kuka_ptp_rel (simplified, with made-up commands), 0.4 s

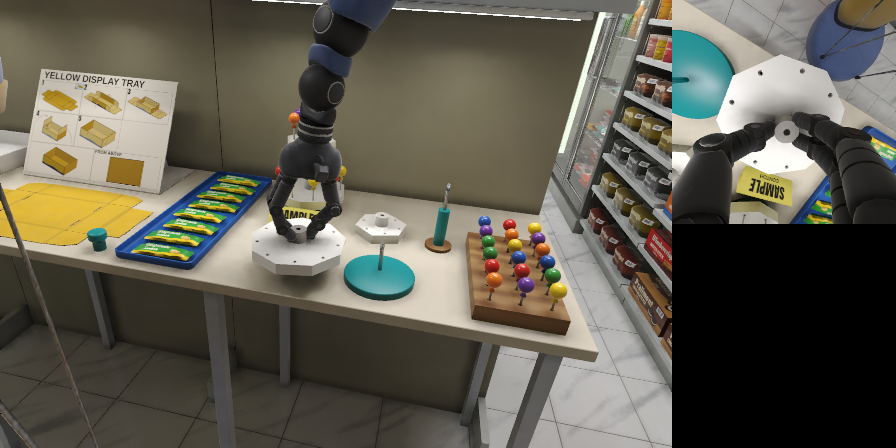R joints -37 108 -18 129 -30 -13 30, 352 -526 65, 0 12 -99, -4 99 12, 18, tips 0 -21 175, 15 19 177, -15 21 177. Torso joints 882. Base. Camera -384 -432 464, 87 -19 -46, -19 -98 5

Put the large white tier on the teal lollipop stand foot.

PTP_REL {A1 10.18, A2 6.83, A3 -13.20, A4 1.99, A5 5.23, A6 4.72, A7 -8.86}
GRIP(2.7)
SET_thumb({thumb_x 0.0, thumb_y 4.0, thumb_z -3.0})
SET_index({index_x 0.0, index_y -3.4, index_z -1.9})
SET_middle({middle_x 0.0, middle_y -2.1, middle_z -2.0})
